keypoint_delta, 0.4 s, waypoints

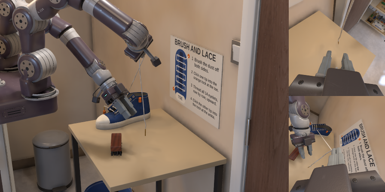R -16 362 1419, 6 49 87, 61 -71 36, 0. L -62 614 1466, 59 71 -38, -54 0 -84, 30. Base. Camera 782, 0 35 94, 100 1 0

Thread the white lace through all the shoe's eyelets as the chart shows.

R500500500503496501497502498 L499500500 B500501500
